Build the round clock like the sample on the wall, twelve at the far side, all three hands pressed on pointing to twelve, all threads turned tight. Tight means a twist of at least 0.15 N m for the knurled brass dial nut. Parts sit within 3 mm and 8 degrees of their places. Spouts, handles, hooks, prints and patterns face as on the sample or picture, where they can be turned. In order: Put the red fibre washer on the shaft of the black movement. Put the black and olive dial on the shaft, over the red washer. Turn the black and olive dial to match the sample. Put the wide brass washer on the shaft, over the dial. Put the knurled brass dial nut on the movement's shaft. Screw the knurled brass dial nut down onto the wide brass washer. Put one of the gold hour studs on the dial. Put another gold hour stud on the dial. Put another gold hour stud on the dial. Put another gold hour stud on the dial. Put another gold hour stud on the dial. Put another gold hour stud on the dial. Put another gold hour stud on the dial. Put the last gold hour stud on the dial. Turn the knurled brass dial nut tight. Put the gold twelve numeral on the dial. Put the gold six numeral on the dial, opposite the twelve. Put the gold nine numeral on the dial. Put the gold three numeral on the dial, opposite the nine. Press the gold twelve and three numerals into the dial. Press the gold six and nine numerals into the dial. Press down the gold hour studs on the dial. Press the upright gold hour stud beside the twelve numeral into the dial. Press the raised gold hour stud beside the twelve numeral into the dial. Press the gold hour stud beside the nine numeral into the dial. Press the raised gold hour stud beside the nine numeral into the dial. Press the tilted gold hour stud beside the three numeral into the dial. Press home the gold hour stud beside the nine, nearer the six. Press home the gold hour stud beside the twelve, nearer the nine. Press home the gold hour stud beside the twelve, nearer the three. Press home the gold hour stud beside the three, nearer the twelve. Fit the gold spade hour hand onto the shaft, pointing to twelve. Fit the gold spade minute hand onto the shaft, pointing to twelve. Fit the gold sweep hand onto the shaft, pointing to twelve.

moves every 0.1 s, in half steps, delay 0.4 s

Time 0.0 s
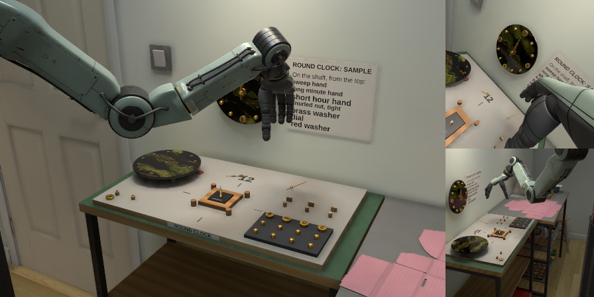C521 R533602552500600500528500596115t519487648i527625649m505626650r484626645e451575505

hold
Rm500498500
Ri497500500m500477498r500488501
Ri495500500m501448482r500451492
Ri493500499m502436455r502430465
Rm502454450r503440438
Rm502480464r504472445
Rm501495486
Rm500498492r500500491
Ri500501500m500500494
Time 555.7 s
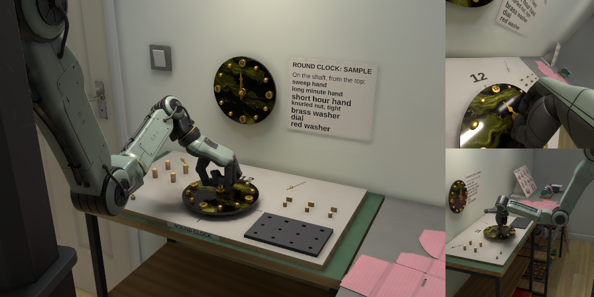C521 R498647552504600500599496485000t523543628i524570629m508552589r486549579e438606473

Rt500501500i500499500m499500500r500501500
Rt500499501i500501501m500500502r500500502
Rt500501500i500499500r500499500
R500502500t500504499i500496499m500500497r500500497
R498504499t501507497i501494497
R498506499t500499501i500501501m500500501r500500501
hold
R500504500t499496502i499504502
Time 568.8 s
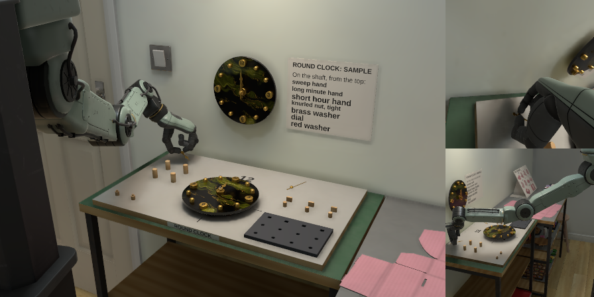C521 R466649626503600501595497531000t522542629i525566631m508554575r486552568e432595525

R518492457500466500500
R520492458499466502500
R520492458499466502500
R518492457500466500500
R518492457500466500500
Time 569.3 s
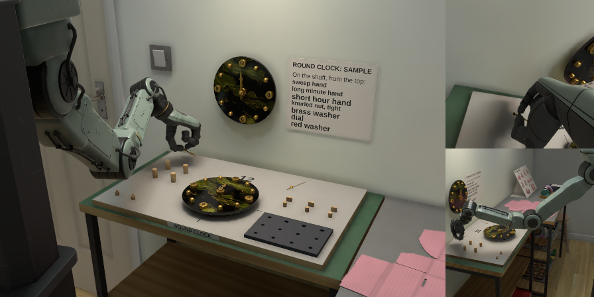C521 R470645617503600502583496555000t522542629i525566631m508554575r486552568e436612511

R520490458500466500500
R519492460500466500500
R519492460497466501500
R520492458497466501500
R517492459499466502500
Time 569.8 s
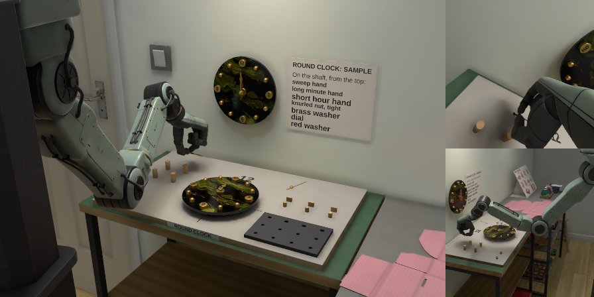C521 R475643606502600503561496579000t522542629i525566631m508554575r486552568e442622499

R517492463499470502500
R514494471500476500500
R509498480500484500500
R504498489499490502500
R503498495
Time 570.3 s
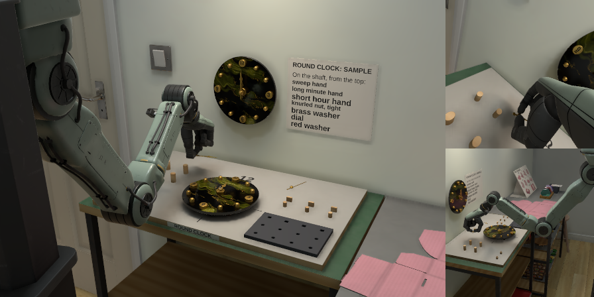C521 R480640594501600503532496595000t522542629i525566631m508554575r486552568e448625491

hold
hold
hold
hold
R500502500e498496496
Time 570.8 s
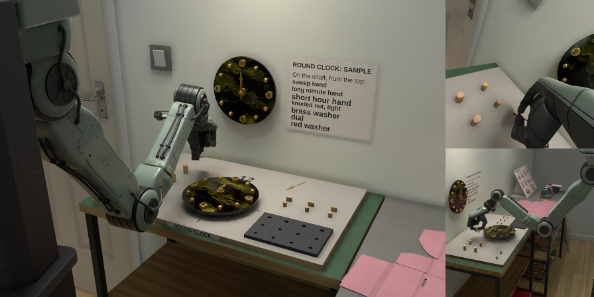C521 R482640590500600503521497598000t522542629i525566631m508554575r486552568e450626490

Re497490494
Re495486493
Re494484490
Re495478488
R498502499e494474487
Re492472486
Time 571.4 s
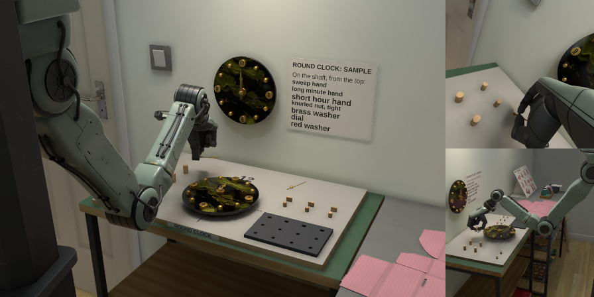C521 R482640590500600503522497598000t522542629i525566631m508554575r486552568e450624489

Re494470487
Re494468487
Re494468487
R500500500e495468488
Re494468490
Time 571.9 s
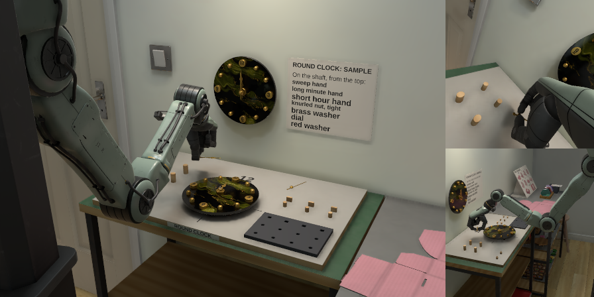C521 R482640590500600503522497598000t522542629i525566631m508554575r486552568e448617486

Re494466490
Re494468490
Re496472491
R500498500e497478494
Re498482496
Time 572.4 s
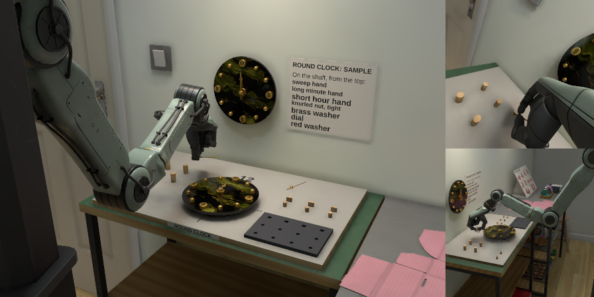C521 R482640590500600503522497598000t522542629i525566631m508554575r486552568e447608483

hold
hold
hold
hold
hold
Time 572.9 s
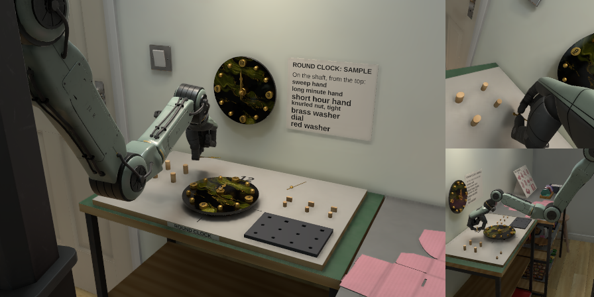C521 R482640590500600503522497598000t522542629i525566631m508554575r486552568e446602481

R503498490500492500500
R508498482500484500500
R512500472500476500500
R516502465500470500500
R518502462500466500500
R519500460500466500500
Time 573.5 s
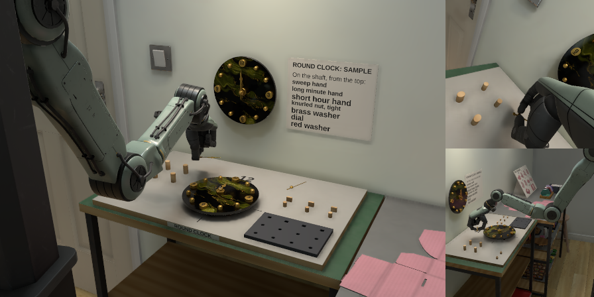C521 R483640589500600503518497598000t522542629i525566631m508554575r486552568e447602480

R519500460500466500500
R519500460499466502500
R519500460499466502500
R518502462500466500500
R518502462498466499500
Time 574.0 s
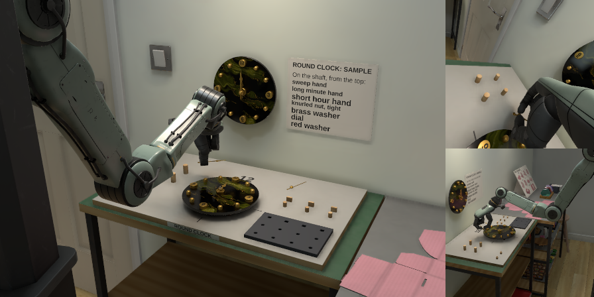C521 R487640579500600504488496599000t522542629i525566631m508554575r486552568e452603476

R516502461497466501500
R519502460499466502500
R519502460499466502500
R519500460498466499500
R518502462498466499500
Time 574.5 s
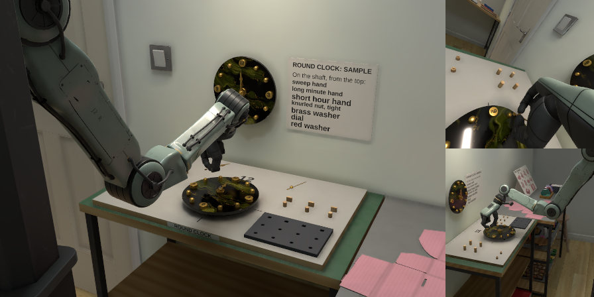C521 R492640568499600504457496590000t522542629i525566631m508554575r486552568e458601476

R516506465497470501500
R513512470497474501500
R507514483500482500500
R503514495500490500500
hold
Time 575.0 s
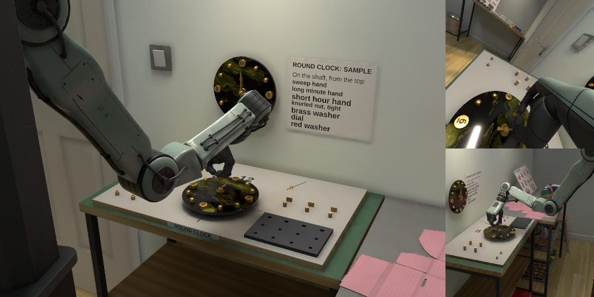C521 R497641558498600503430496571000t522542629i525566631m508554575r486552568e465598477

R498502499
hold
R500500500
hold
R500504500
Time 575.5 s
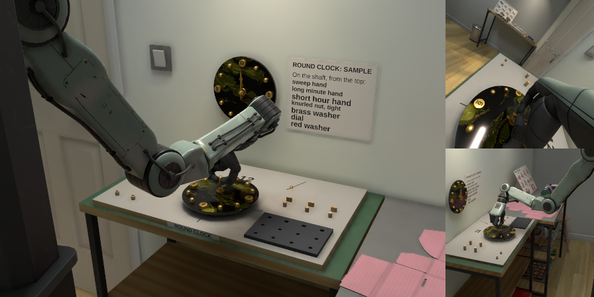C521 R498644554497600503422496562000t522542629i525566631m508554575r486552568e466597477

R501508498
R502510497
R501508498
R498508499
R499506502
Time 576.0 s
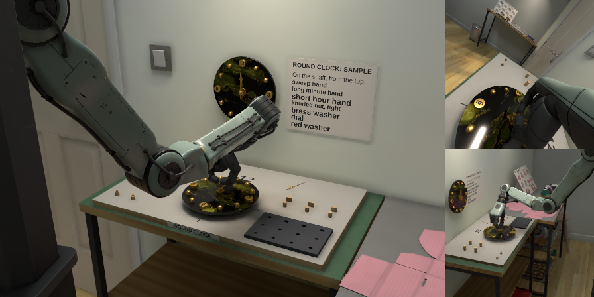C521 R498645554498600502422497563000t522542629i525566631m508554575r486552568e466597477

R499504502
hold
R501502498
Rt502504499
Rt501503499i500497498m500499502r500499501
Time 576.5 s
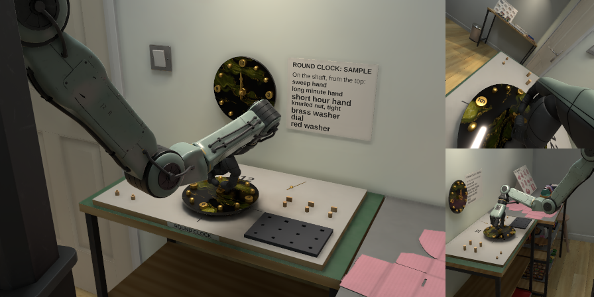C521 R498647554498600502422497563000t522542629i525566631m508554575r486552568e466597477

R498500499m500499504r500498503
Rm500499505r500498504
R497500501
R500500500
hold
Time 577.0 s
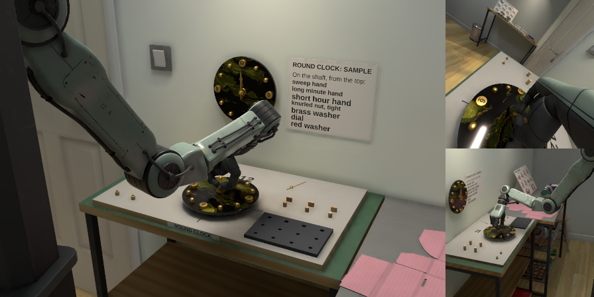C521 R498647554498600503422497563000t523542629i525566631m508553578r486550570e466598477

Rm500500502r500500501
hold
hold
R500500500500496500500
R500502500500492500500
hold
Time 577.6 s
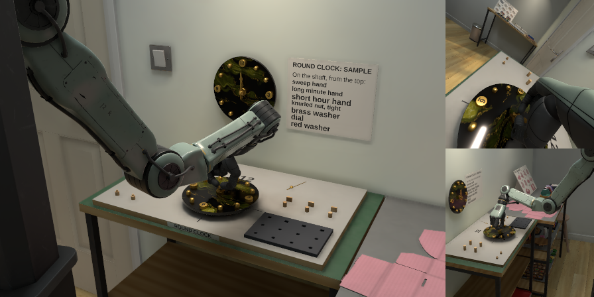C521 R498647554498600502422497563000t522542629i525566631m508553582r486550572e466598477

R500504500
hold
hold
R500502500
hold
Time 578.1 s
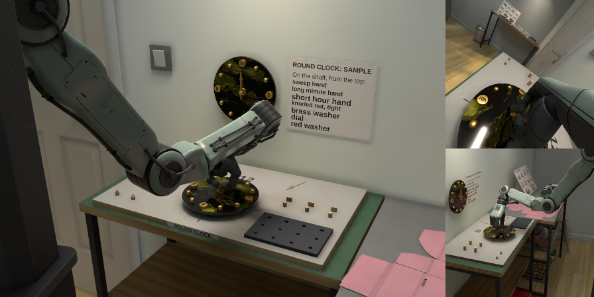C521 R498648554497600502420497560000t522542629i525566631m508553582r486550572e467597478

hold
Rt500502499i500498499
R500500500t500499500i500499500
Ri500501500
hold
R500496500t500498500i500502500
R500490500t500497500i499504500m500500502r500500502
R500484500t500495500i499508500m500499504r500499504
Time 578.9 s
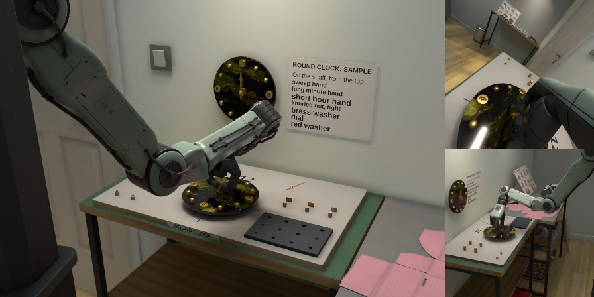C521 R498648554497600502420497560000t522541629i525566631m508553582r486550572e467597478

R500480500i499508500m500499504r500499505
R500476500t500498500m500499504r500499504
R500474500m499500503r500499503
R500484500
hold
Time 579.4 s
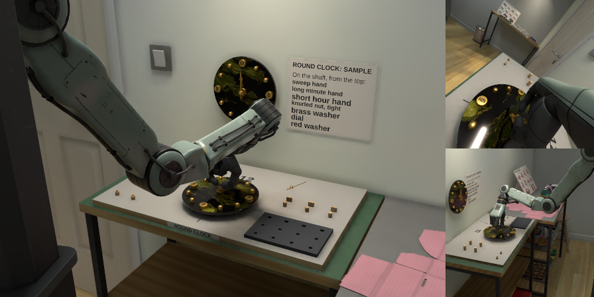C521 R498645554498600502420497560008t522536629i524574631m508552586r486549576e467597478

Rm500501501r500500501
hold
R503500499
R514500504500506500500
R529502510500514500500
R546506516500524500500
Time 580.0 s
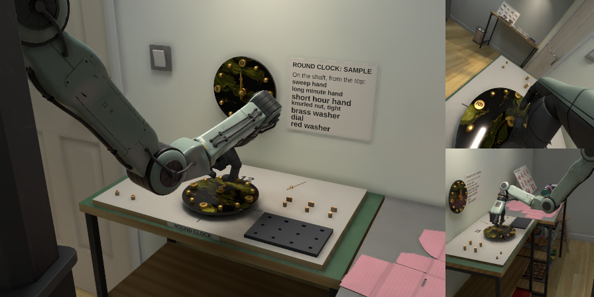C521 R498641554497600502420497560009t522536629i524577631m508552589r486548580e467596478

R558508520500530500500
R563506523500534500500
R564506521500534500500
R566506522501534498500
R566506522501536498500
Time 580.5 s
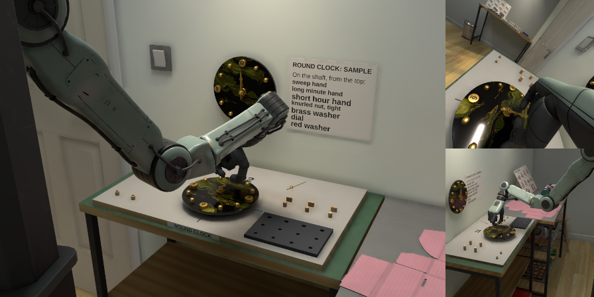C521 R508642557497600502431497572010t522536629i524577631m508553589r486548580e471594479

R566506522501536498500
R566506522501534498500
R566506522501534498500
R566506522501536498500
R565506524501536498500
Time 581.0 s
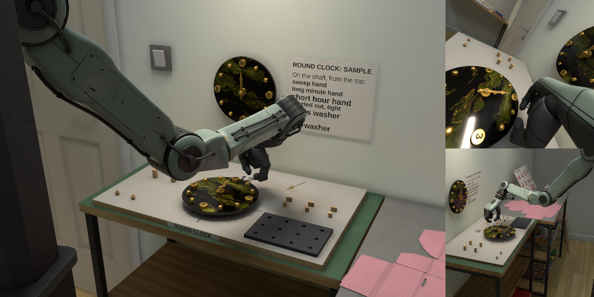C521 R527645564498600503461497592010t522536629i524577631m508553589r486548580e479589481

R565506524501534498500
R558508520500530496500
R548510517500524496500
R531514511501518498500
R515514506501510498500
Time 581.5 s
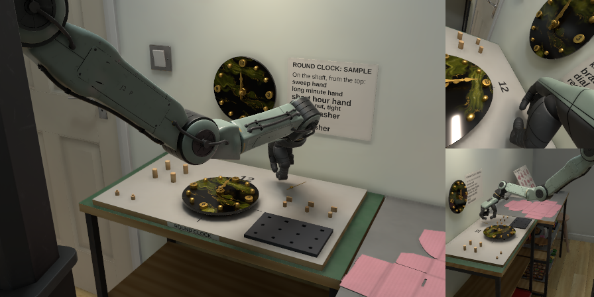C521 R545646570499600503492497600010t522536629i524577631m508553589r486548580e486580485

R505510503501504498500
hold
R500500500
hold
hold
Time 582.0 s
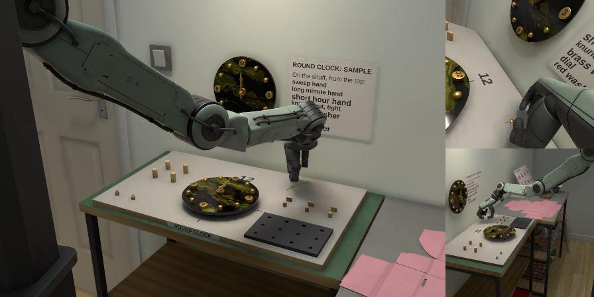C521 R551649572500600503503497600010t522536629i524577631m508553589r486548580e489576488

R500508500e503490502
R500518500
R500528500500502500500
R501532498
R500528500
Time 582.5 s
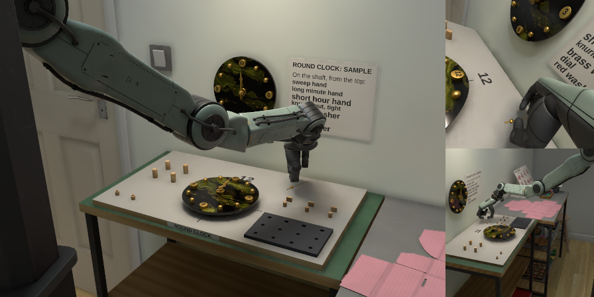C521 R551650572500600503503497600010t522536629i524577631m508553589r486548580e490575488

R502522501
R500516500
R498510499
hold
hold
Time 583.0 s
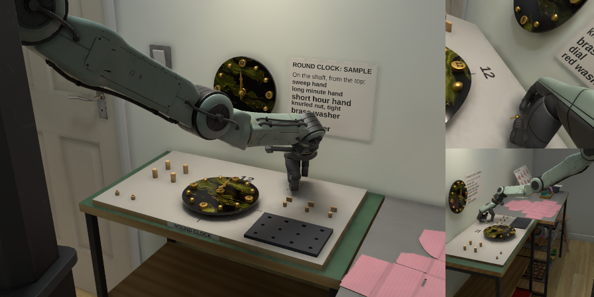C521 R552658572500600503504497600010t522536629i524577631m508553589r486548580e493569490

Rt500501500i500498500
Rt500504500i501495500
hold
Rt500504500i501495500
Ri500495500
Ri500495500
Rt500503500i500495500
